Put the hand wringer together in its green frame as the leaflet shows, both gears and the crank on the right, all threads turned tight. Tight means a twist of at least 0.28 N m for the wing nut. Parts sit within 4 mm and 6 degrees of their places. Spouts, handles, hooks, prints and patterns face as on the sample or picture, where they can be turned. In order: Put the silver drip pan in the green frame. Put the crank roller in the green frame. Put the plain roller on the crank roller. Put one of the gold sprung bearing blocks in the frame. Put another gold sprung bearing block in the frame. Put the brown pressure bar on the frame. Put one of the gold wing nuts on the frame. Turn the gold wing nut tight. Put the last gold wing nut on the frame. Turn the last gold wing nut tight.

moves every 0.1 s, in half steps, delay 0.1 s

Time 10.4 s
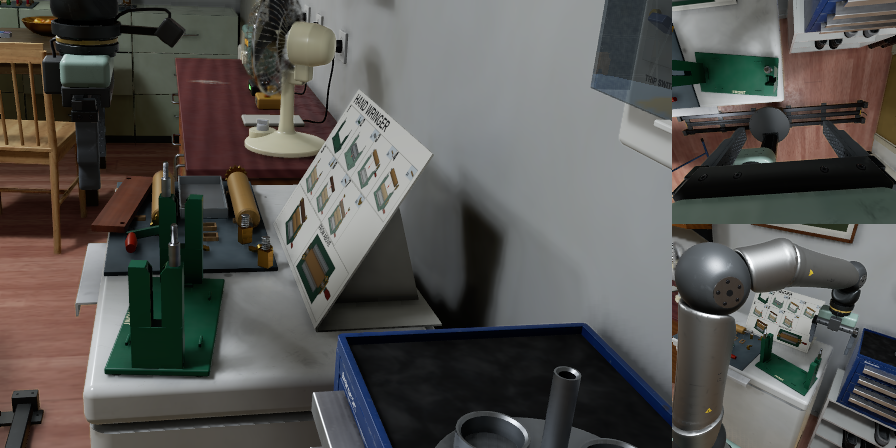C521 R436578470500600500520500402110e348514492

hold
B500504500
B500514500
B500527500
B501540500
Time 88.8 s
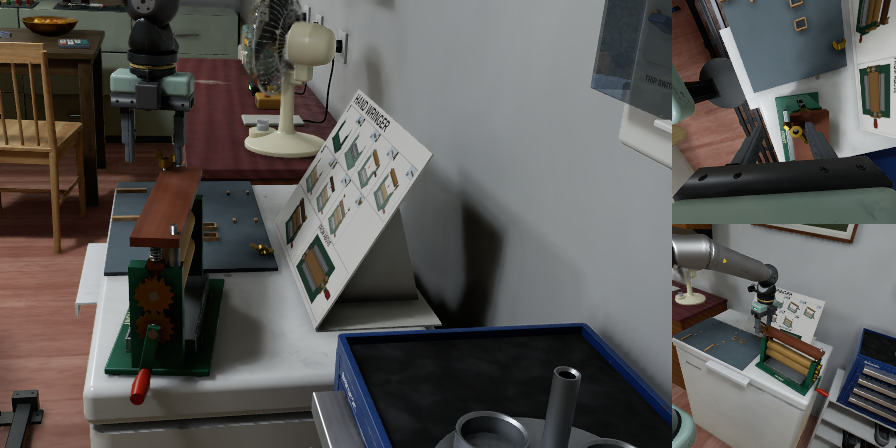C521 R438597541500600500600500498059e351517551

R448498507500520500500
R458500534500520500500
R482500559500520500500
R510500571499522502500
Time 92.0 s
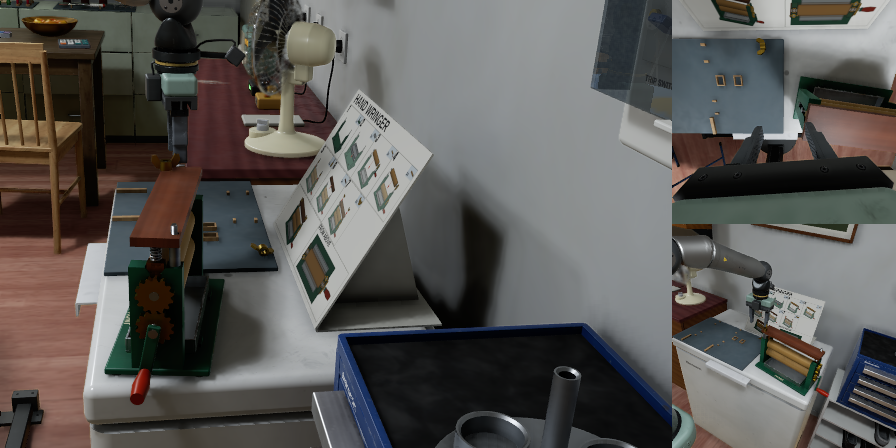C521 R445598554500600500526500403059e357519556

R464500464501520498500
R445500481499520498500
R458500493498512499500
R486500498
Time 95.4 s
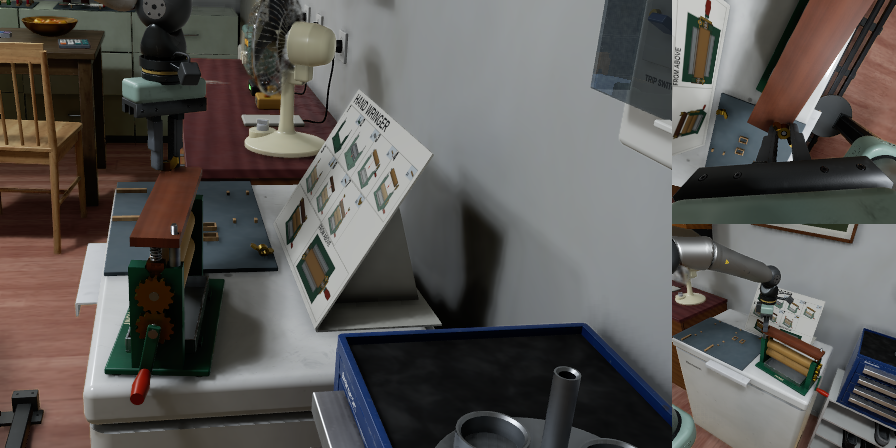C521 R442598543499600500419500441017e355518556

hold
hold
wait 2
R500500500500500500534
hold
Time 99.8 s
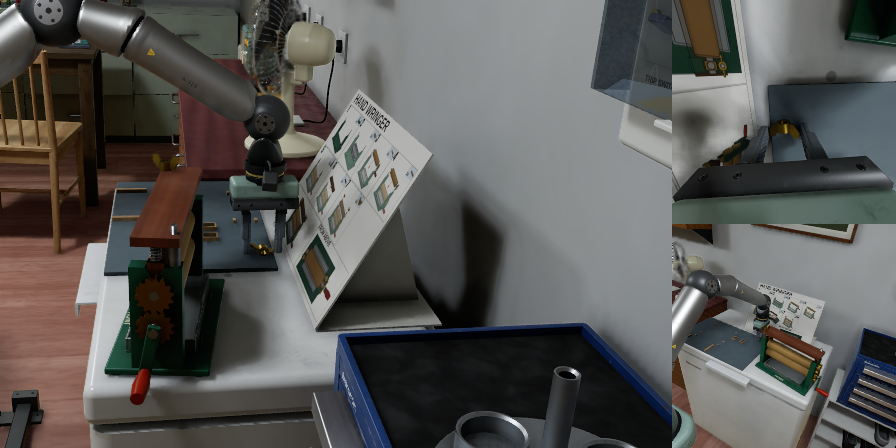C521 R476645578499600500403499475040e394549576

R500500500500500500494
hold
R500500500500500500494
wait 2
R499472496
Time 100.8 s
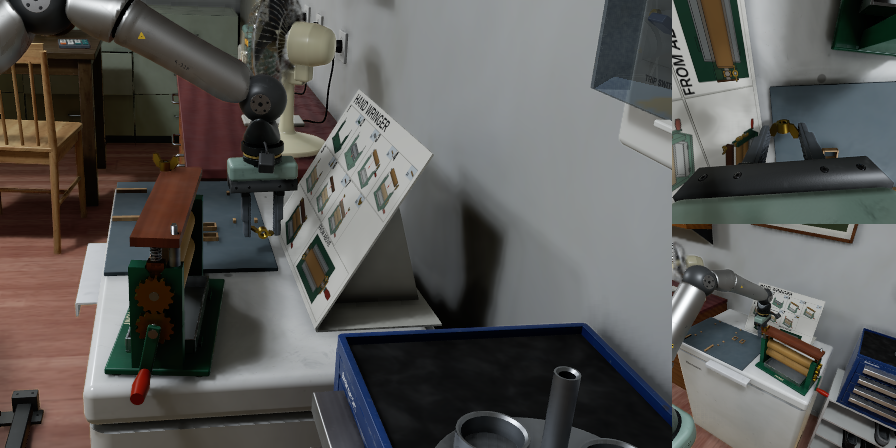C521 R476634575504600505402504479039e389543572

R492400446536522481500
R492398444538522483500
R491398440540520484500
R489406433541520484500
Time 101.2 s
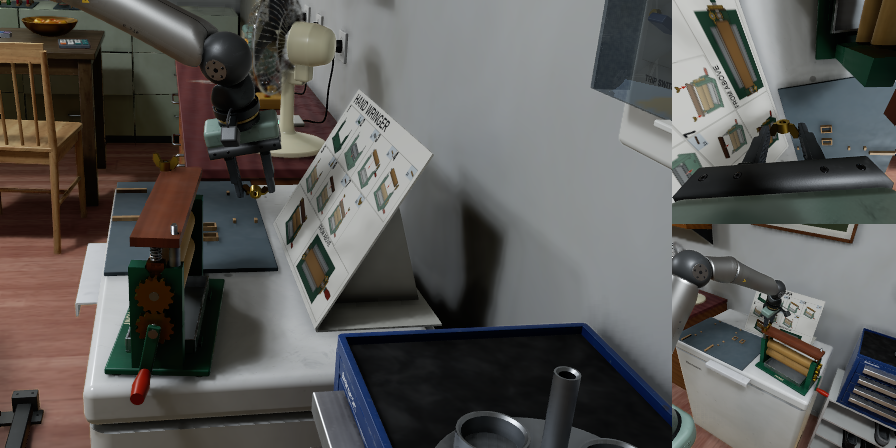C521 R474611563521593530402522500039e376529557

R487412424543522485500
R484430413547520486500
R480446404547518488500
R480466395546516490500
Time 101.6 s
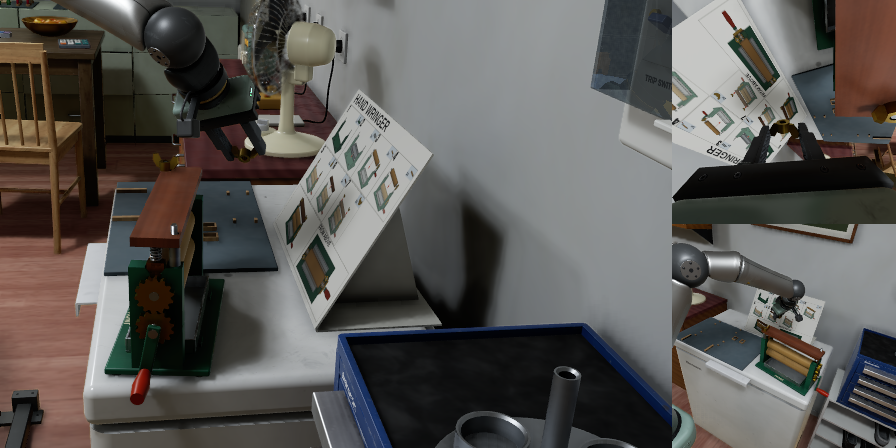C521 R471592546538575554408530524039e366524544

R479480393546514490500
R478492389546512492500
R478498389545510493500
R478502389545508493500
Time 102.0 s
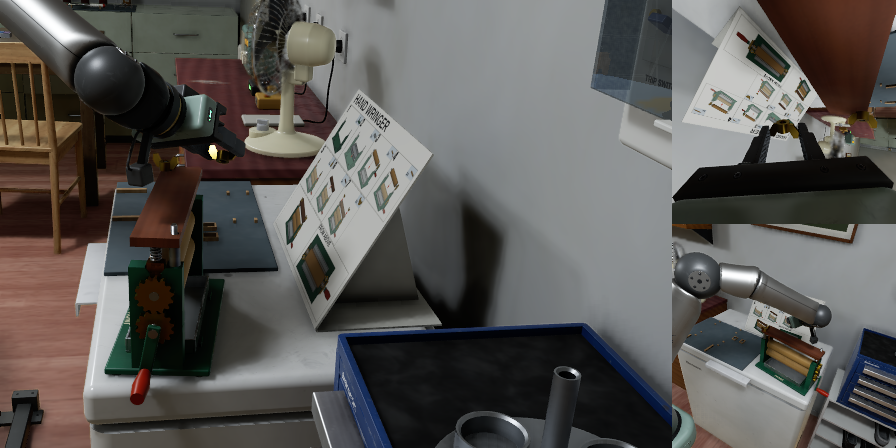C521 R466586522550549571414524544039e367527530

R477504386545508493500
R476508388547506494500
R477510392545504493500
R481510410538502496500
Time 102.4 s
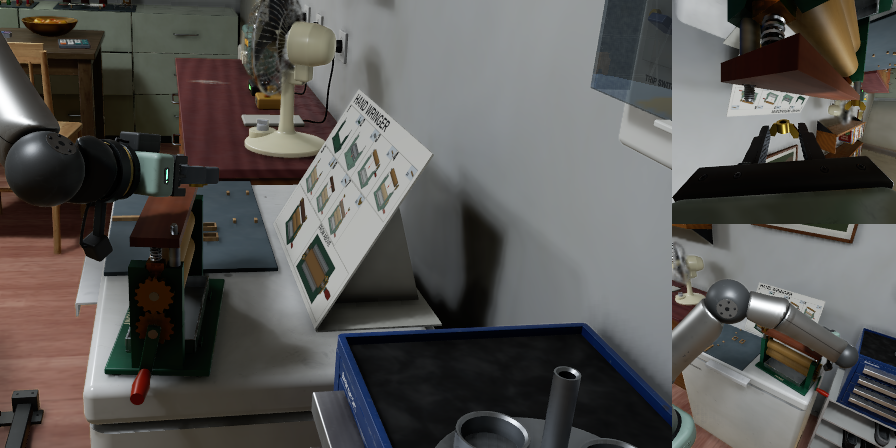C521 R461587497556520580417510555039e372538511

R483508433528502497500e499550435
R493506465515500498500e492528461
hold
R501500502
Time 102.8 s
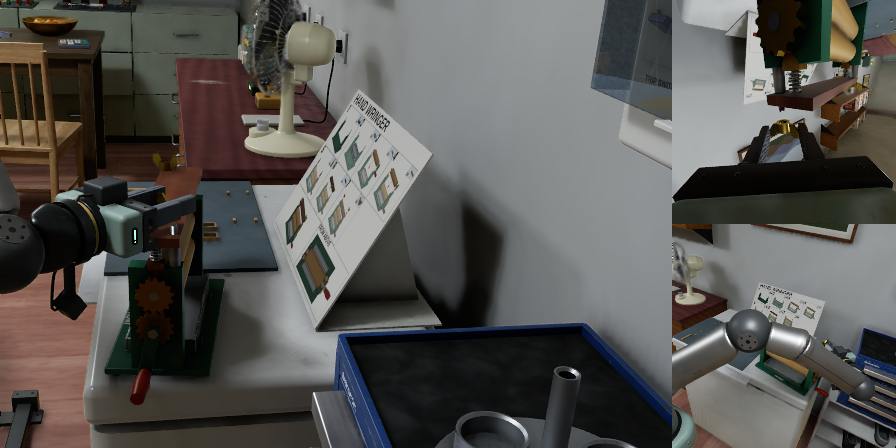C521 R457588481557500582418500557039e373549497

hold
hold
hold
R499510502
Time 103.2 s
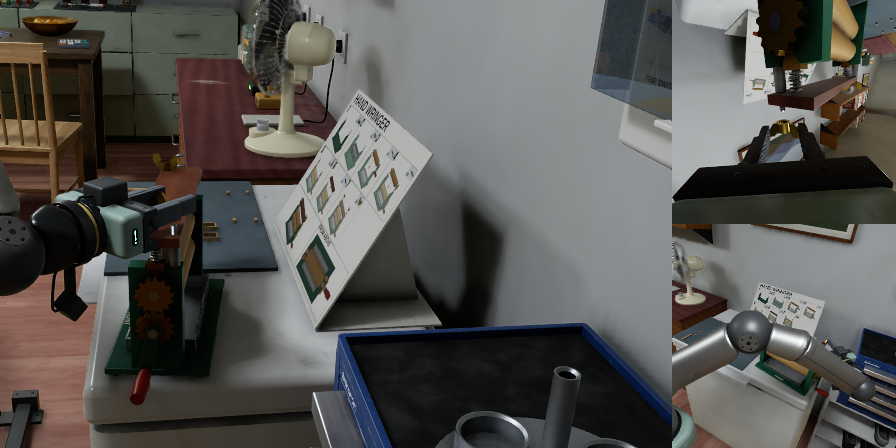C521 R457588481557500582418500557039e373549497

R501518504
R501518502
R501512502
R500508500
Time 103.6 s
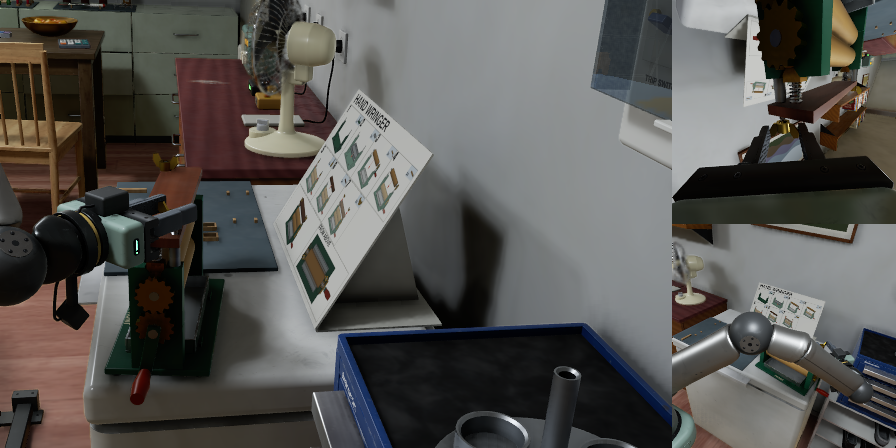C521 R457592482557500582418500557039e373550497

R500508500
hold
hold
hold
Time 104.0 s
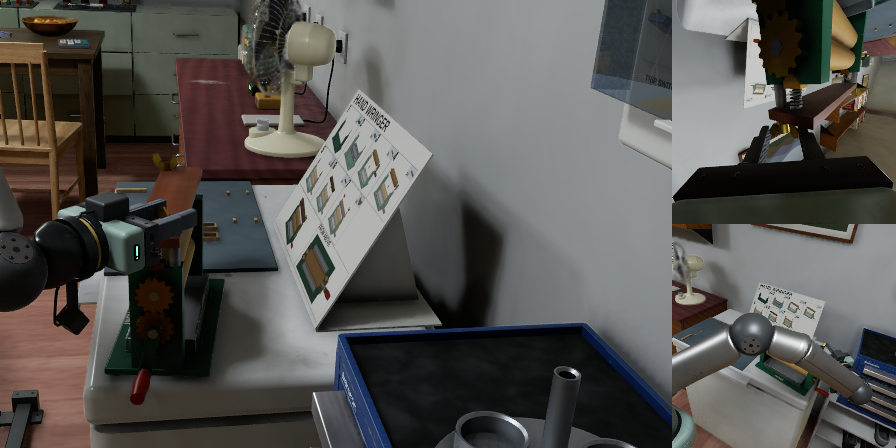C521 R457593482557500582418500557039e374550496

R500500500500500500520
hold
hold
hold
R500504500487500509500
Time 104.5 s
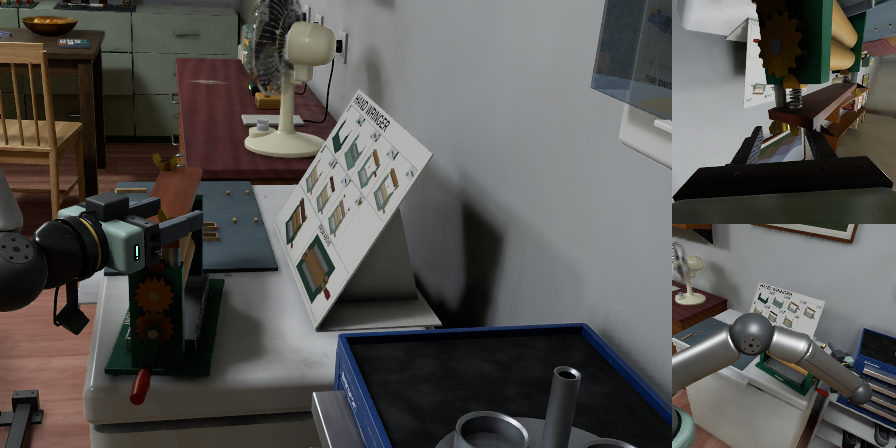C521 R457593482557500582418500557059e374550496

R499510502466500526500
R499508502451500537500
R500506500444502539500
R500504500442500538500
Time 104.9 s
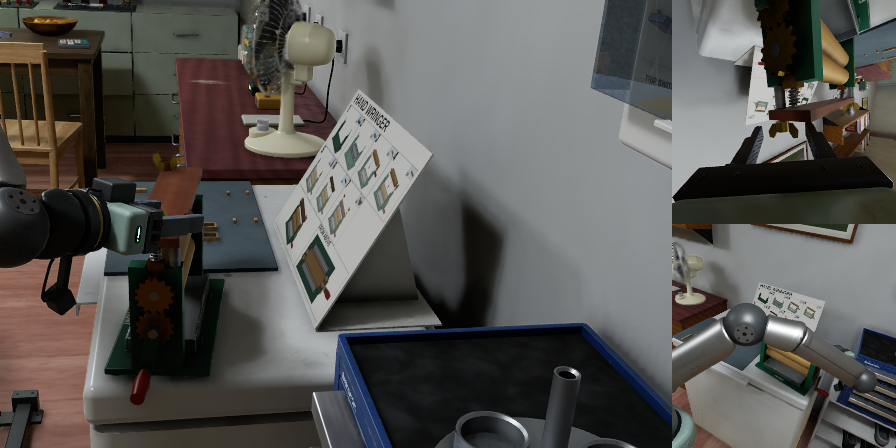C521 R457594482555528579418499557059e374545502

R499502502444500539500
R501502502444500539500
R503500503444500539500
R505500505444500539500
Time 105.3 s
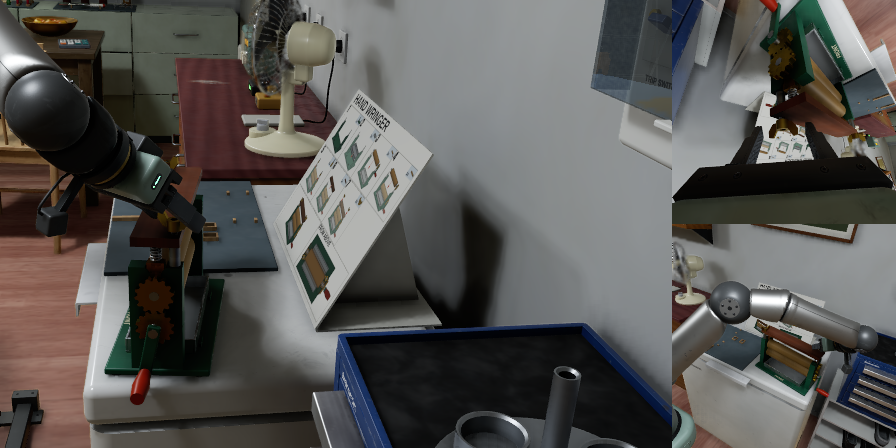C521 R457595482540572557418500557059e375537516

R506502508444500539500
R509504513444500539500
R512508518444500539500
R504508518457500530500
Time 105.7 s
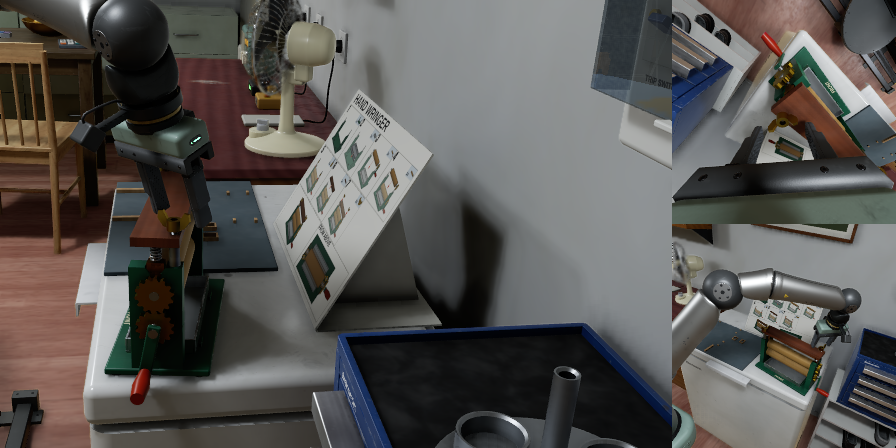C521 R459595484514597519418501558059e381536530

R485506517479500515500
R477506510
hold
R498502501
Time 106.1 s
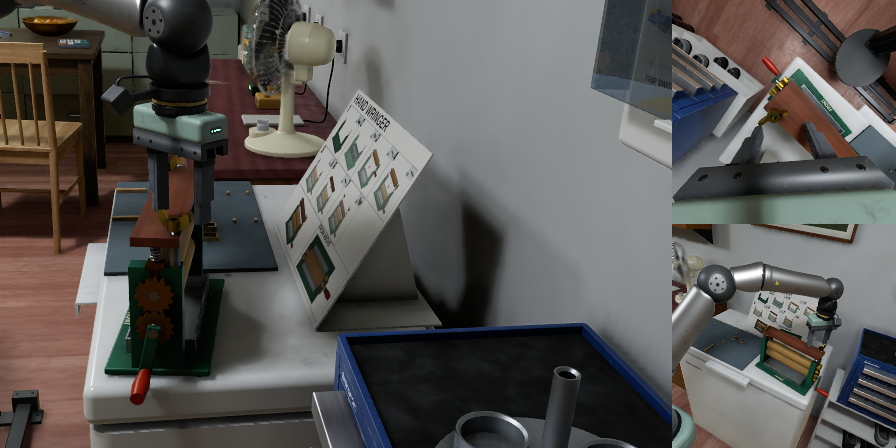C521 R457596487501600499418501558059e382535540

hold
hold
hold
R475500462500492500500
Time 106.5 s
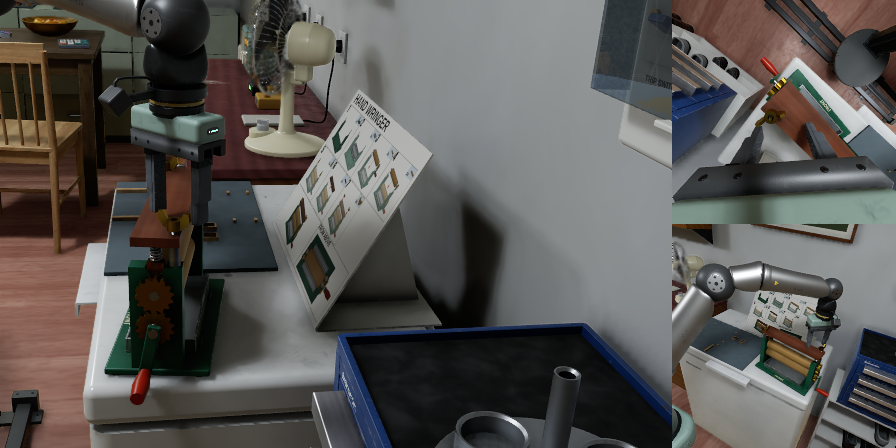C521 R456597487500600500418501557059e382535540

R446500432502482501500
R428500458502480501500
R435500512500480500500
R470500552499480502500
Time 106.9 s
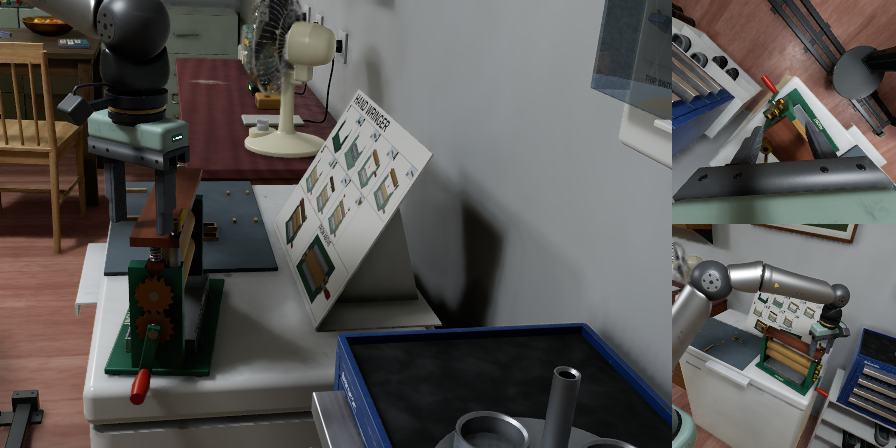C521 R445597479501600501412500547060e377531537

R508500562499480502500
R538502545500480500500
R544500520500480500500
R541502486500480500500
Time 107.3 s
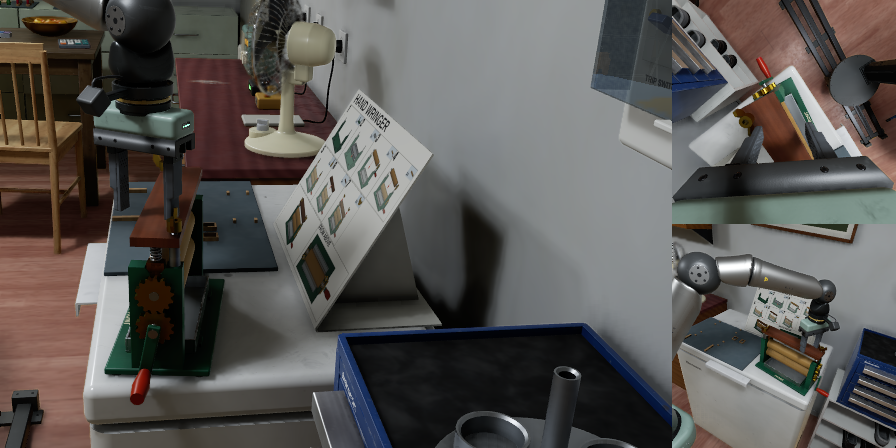C521 R447597489500600500406500533059e373528541

R534502466500478500500
R515500444500480500500
R495500434500480500500
R472500443500480500500
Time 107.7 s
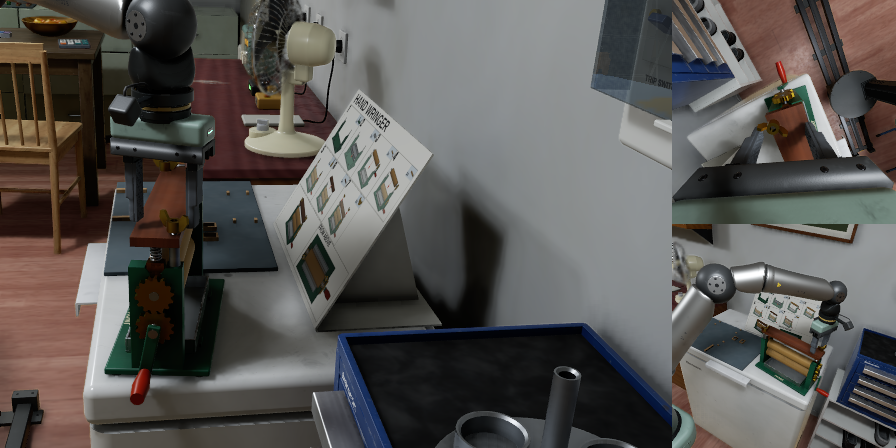C521 R453597481500600500402500517059e380534536

R458500464500480500500
R455500492500482500500
R459500514500482500500
R473500540500480500500
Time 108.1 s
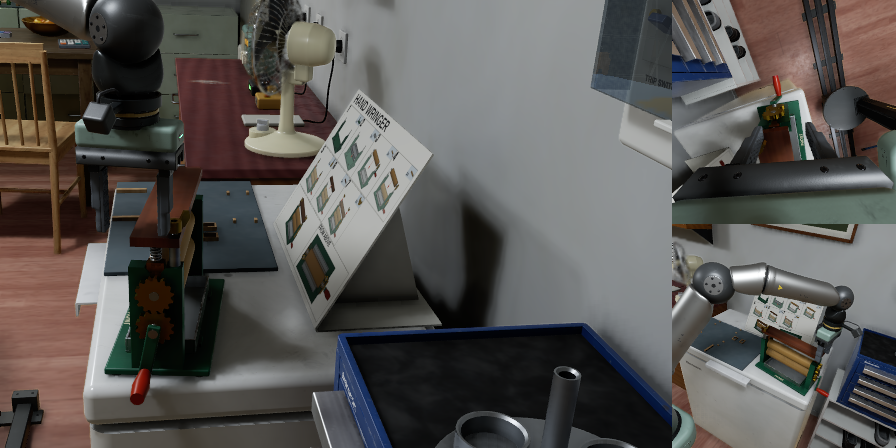C521 R444597475500600500400500502060e376532532

R492500554500480500500
R514500549500480500500
R533500532500480500500
R544500506500480500500
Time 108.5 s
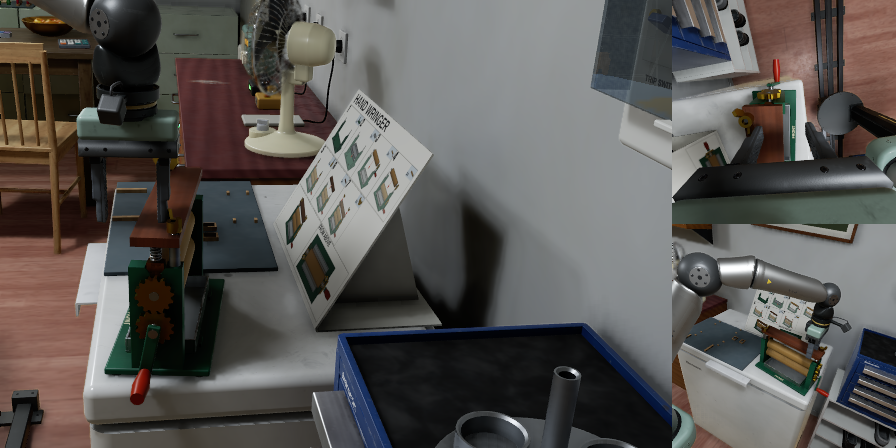C521 R444597485500600500401500487059e371527537

R546502483500480500500
R539502456500480500500
R523500438500480500500
R500500438500480500500
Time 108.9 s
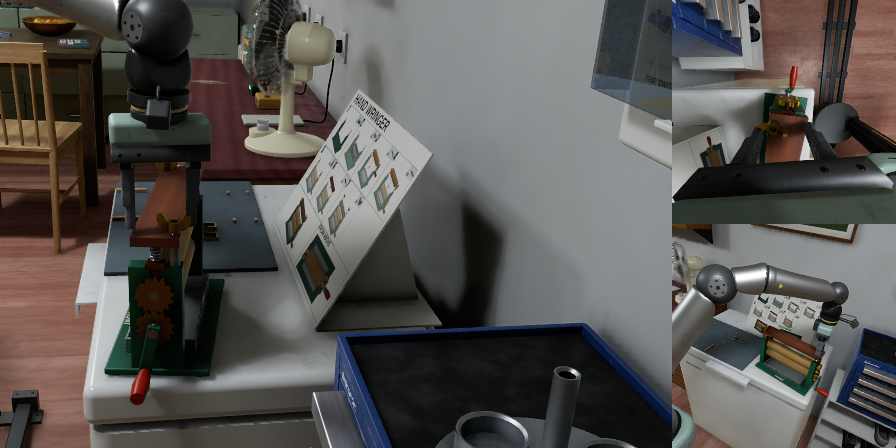C521 R453597479500600500404500471059e378533533

R480502451500480500500
R464500472500480500500
R456500492500482500500
R457500522500482500500
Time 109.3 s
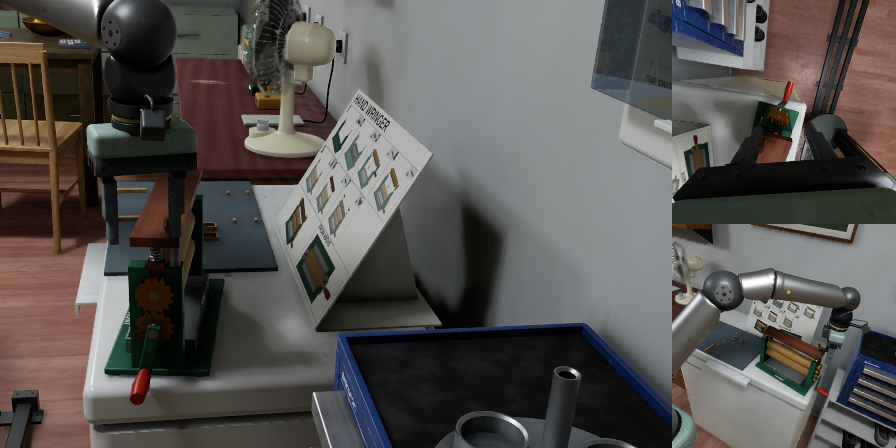C521 R448597470500600500410500457060e379535527

R468500543500480500500
R491500549500480500500
R515498543500480500500
R538500527500478500500
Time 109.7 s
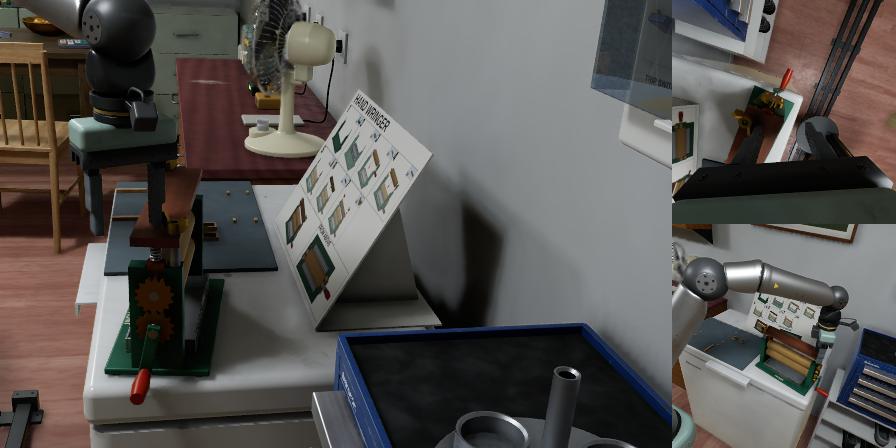C521 R443597479500600500417500444059e371529532

R550500507500478500500
R553502479500480500500
R549502455500480500500
R527502445500480500500
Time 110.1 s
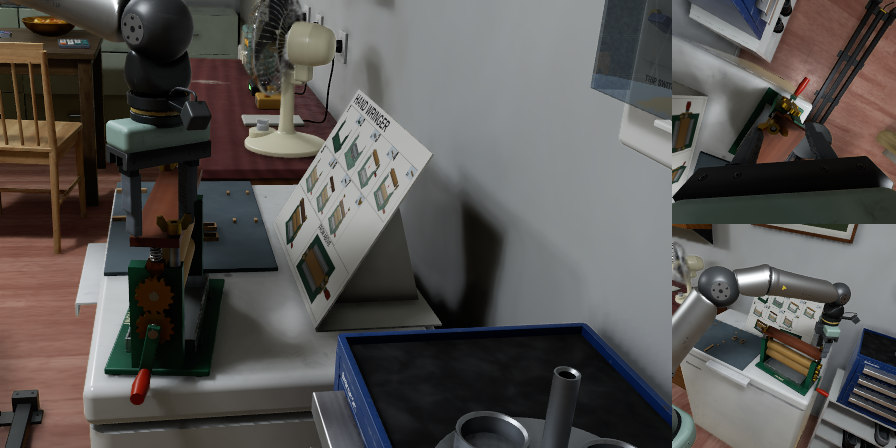C521 R454597478500600500427500431059e378534530

R502502447500482500500
R478500459501482498500
R463500476500480500500
R452498502500480500500
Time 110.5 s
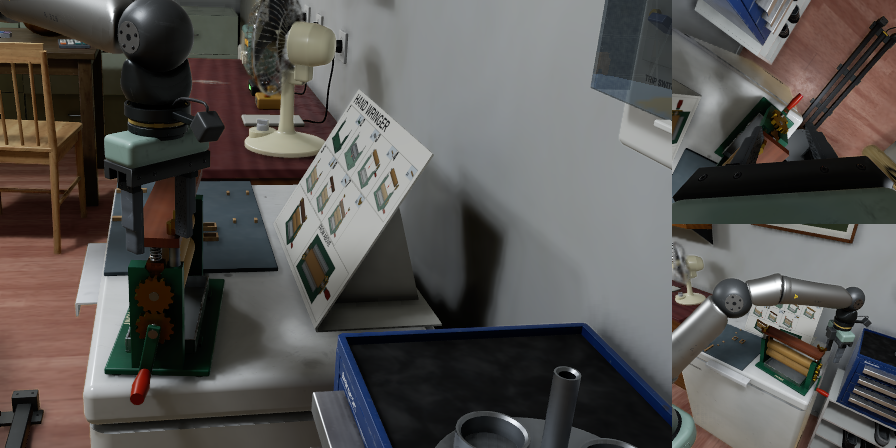C521 R453598468500600500439500421060e382539522

R454500525500480500500
R469500539500480500500
R494500544500480500500
R523500539499480502500
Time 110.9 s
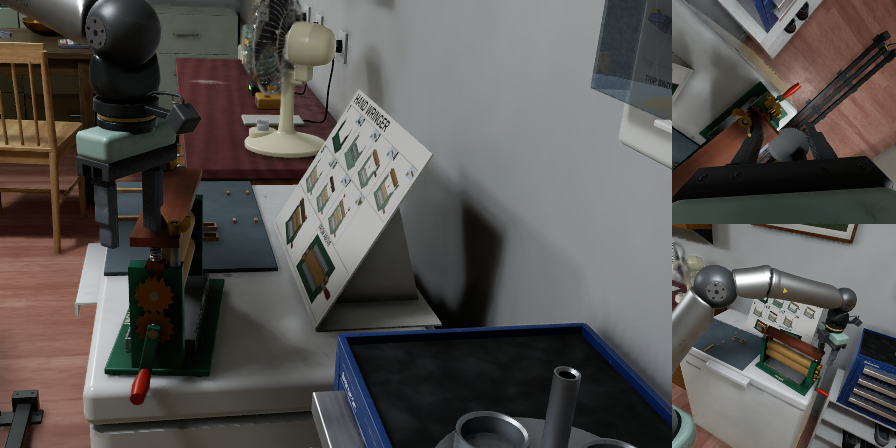C521 R445598473500600500451500413059e373532526

R542500528499480502500
R558500507500480500500
R561502487500482500500
R541502486502488501500
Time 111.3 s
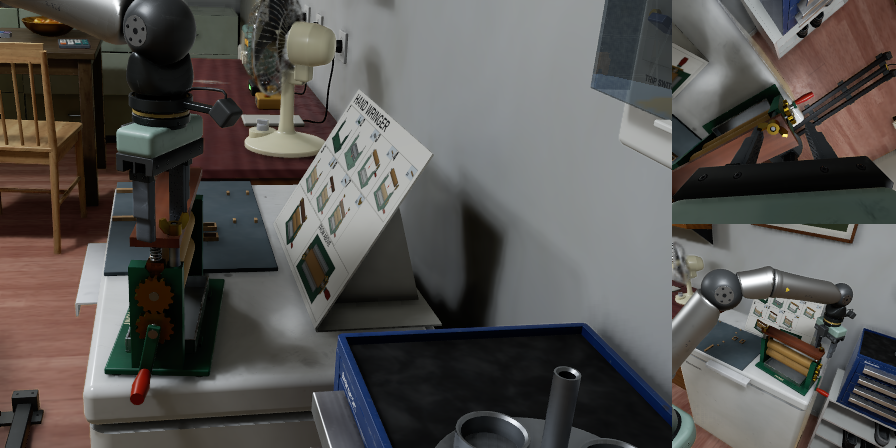C521 R455598477500600499465499406059e378535527

R514502493
hold
hold
R500500500
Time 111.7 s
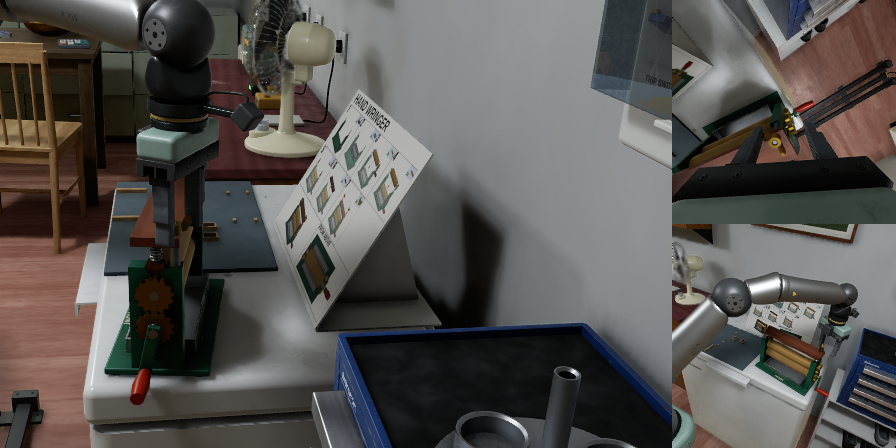C521 R459598476499600500469500405059e382540524

hold
hold
R500498500
hold
hold
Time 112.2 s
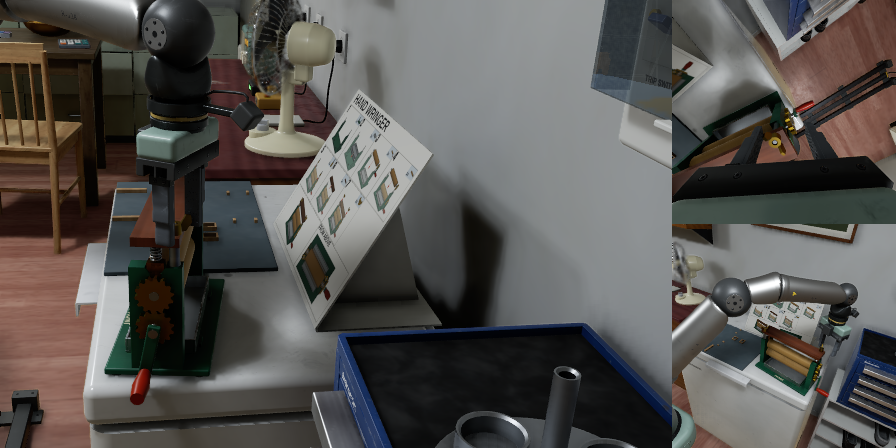C521 R459598476499600500469500405059e382539524

hold
R491504516499500498485
R485506531499500498480
R487502526
R494502507
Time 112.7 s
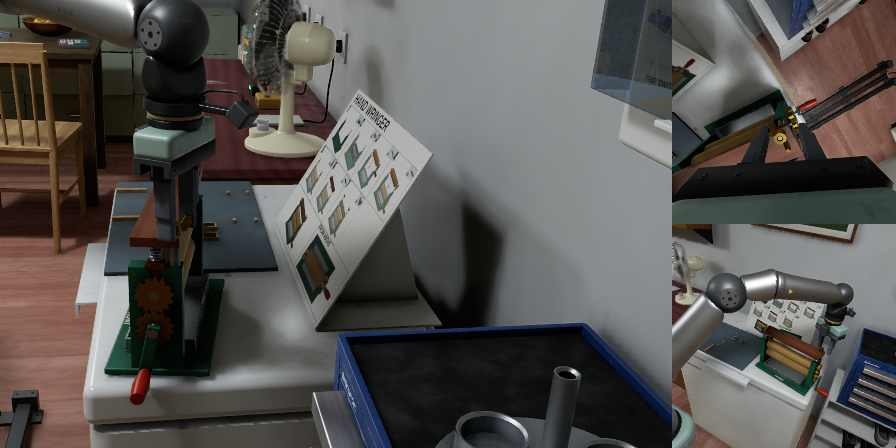C521 R457598479501600500469500405040e380536527

hold
R498500501
R500500500500500500460
R500500500
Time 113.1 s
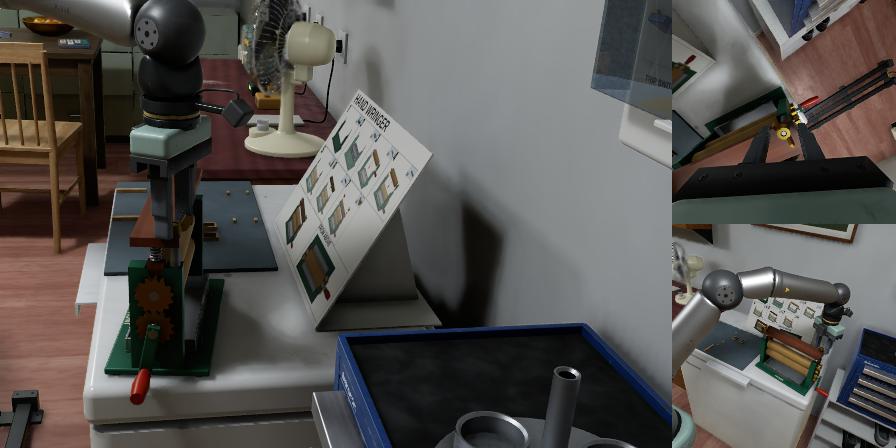C521 R456599480501600500469500405039e379535528

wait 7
R500502500
hold
hold
R501502498500520500500
R501502498500540500500
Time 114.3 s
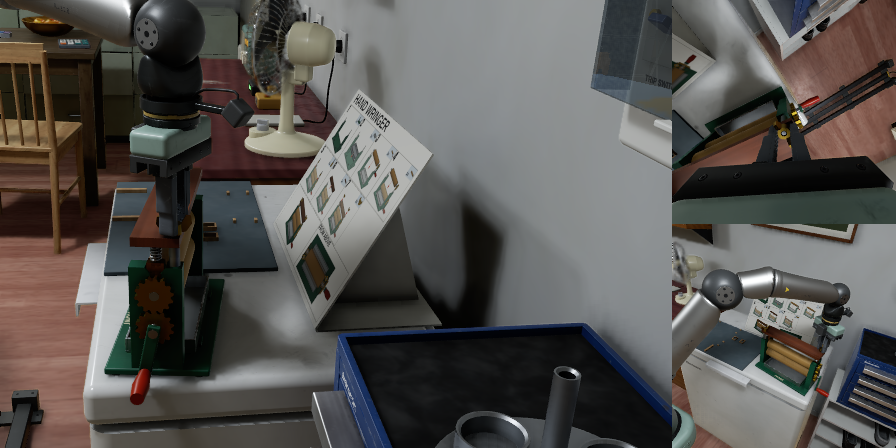C521 R456599480501600500469500405016e379535528

R500502500500544500500
R500502500500544500500
R500502500500546500500
R500502500500546500500
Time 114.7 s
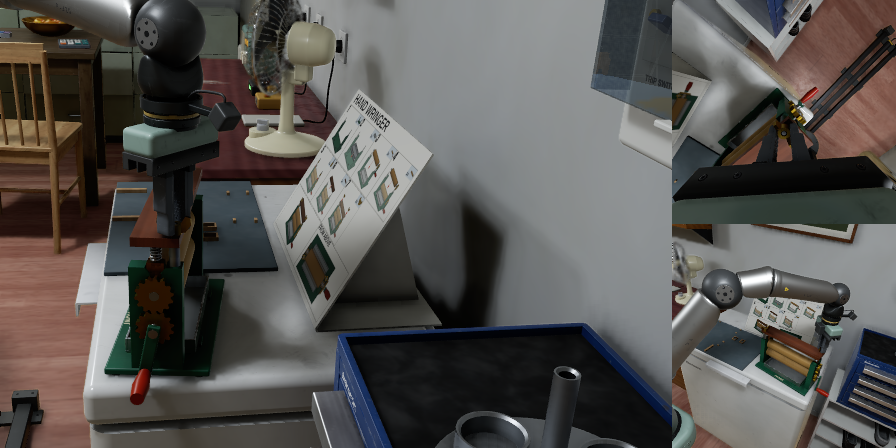C521 R456599480500600499441500420016e379535529

R500502500500546500500
R500502500500546500500
R501502498500546500500
R501502498501546498500
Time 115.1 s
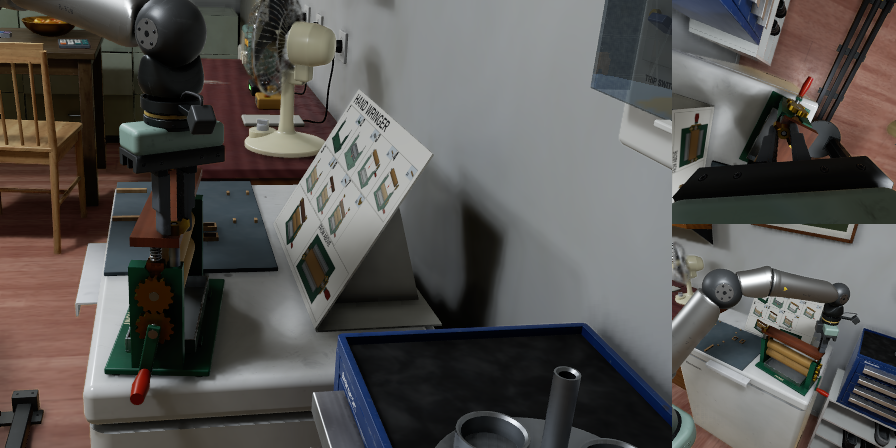C521 R456599480500600499417500445016e380535530

R500502500501548498500
R500502500500546500500
R500502500500536500500
R500502500502524501500
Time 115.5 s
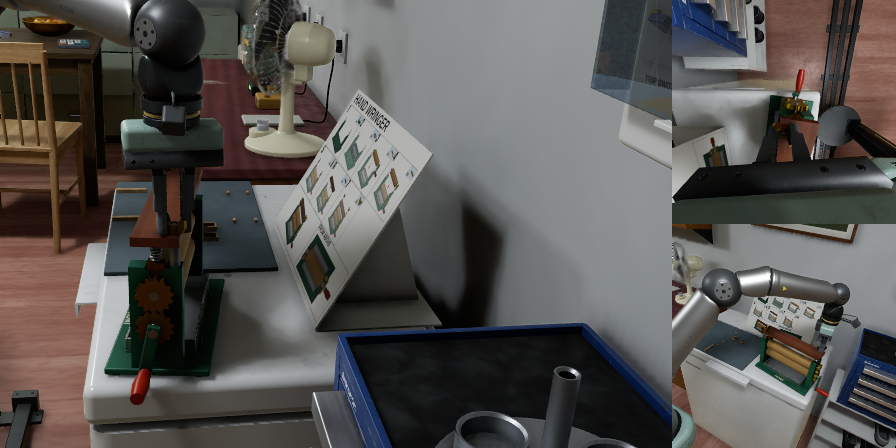C521 R456599480501600499403500475017e381536532

R500500500500496500500
hold
hold
hold
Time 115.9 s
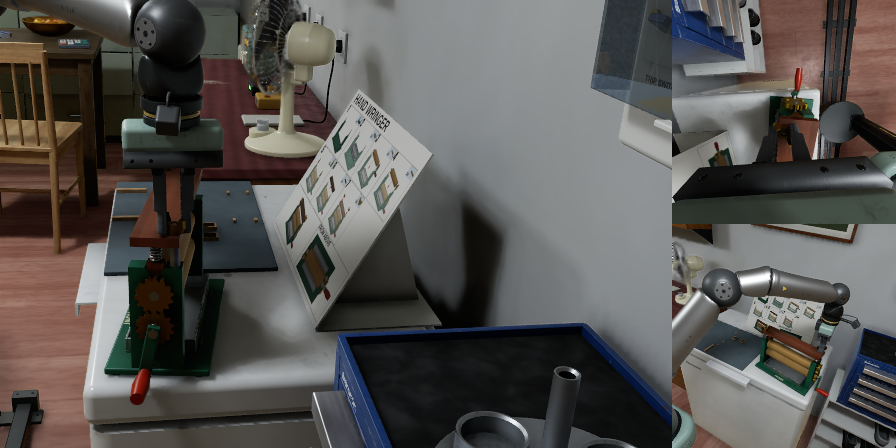C521 R456599480500600499402500478016e381536532

hold
R500500500500500500534
hold
hold
hold
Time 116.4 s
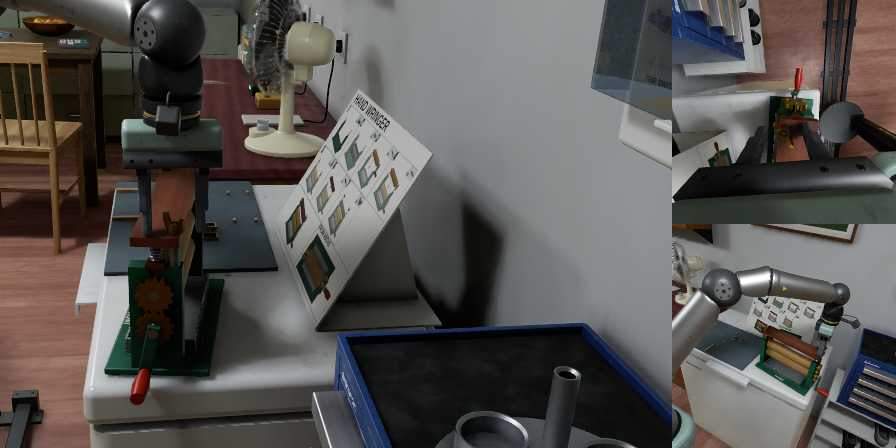C521 R456599480500600499402500478050e381536532

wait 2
R498468499500500500508
R494434500500500500521
R485412500
R482406499500500500509
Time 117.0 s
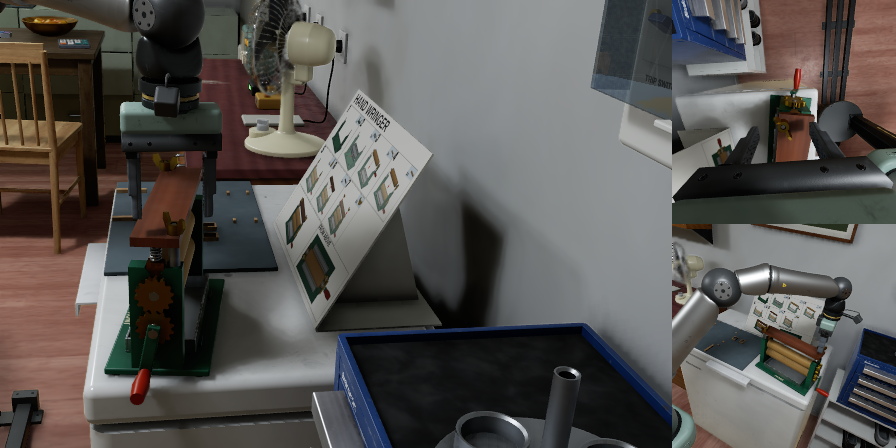C521 R456591480501600499402500478071e380535532

R482414499
R484430498
R490460499
hold
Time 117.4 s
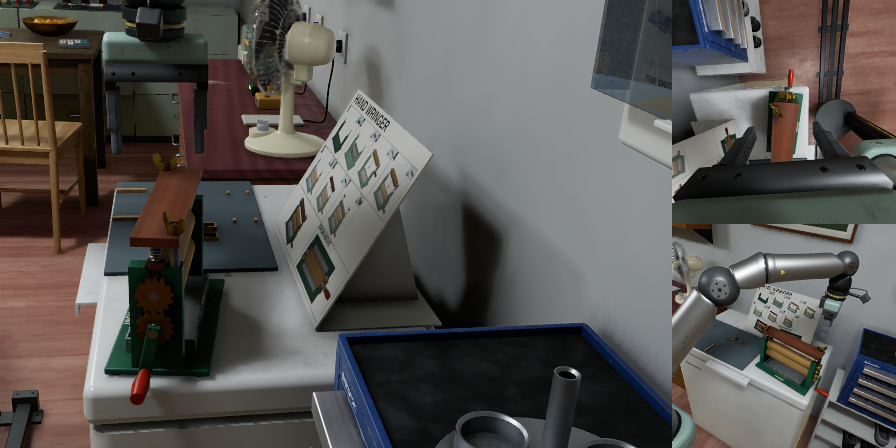C521 R452573480501600499402500478080e378534530

hold
hold
hold
hold
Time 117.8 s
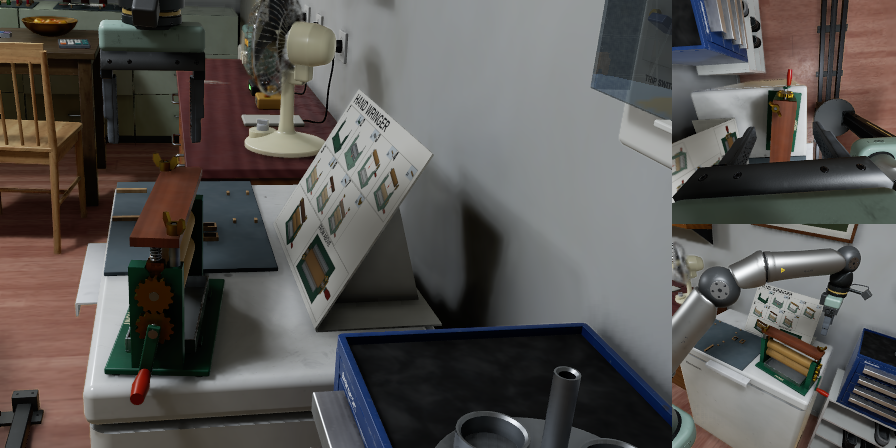C521 R451571480501600499402500478080e378534530

hold
hold
hold
hold
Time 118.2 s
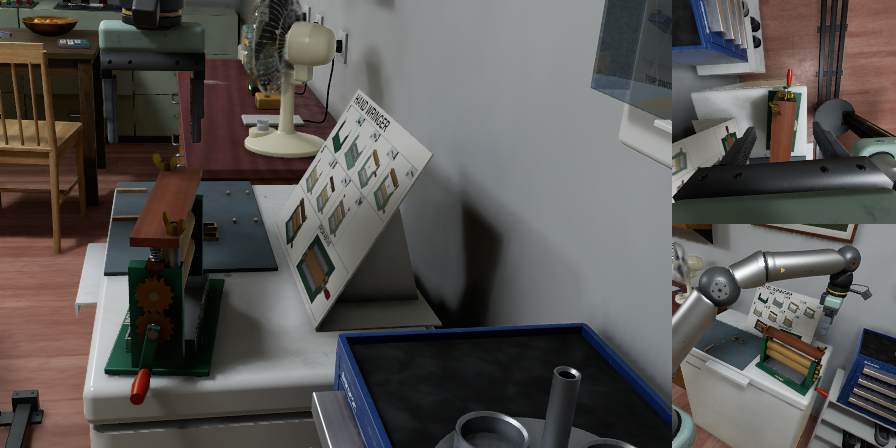C521 R451571480501600499402500478080e378534530

hold
hold
hold
hold
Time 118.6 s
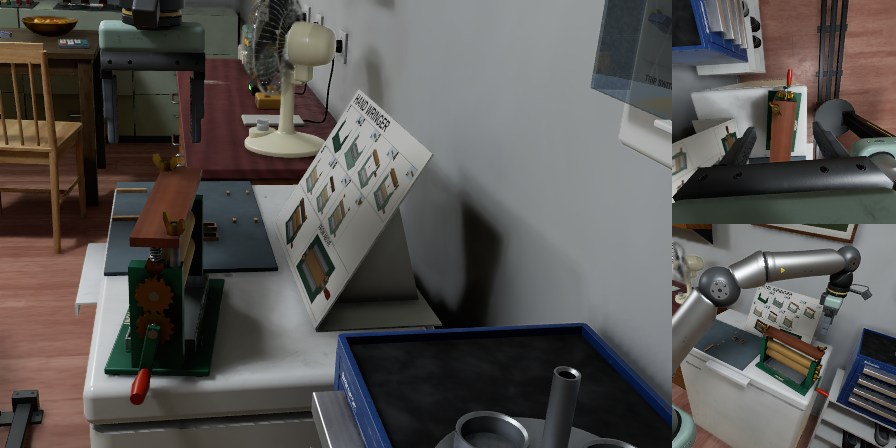C521 R451571480501600499402500478080e378534530

done
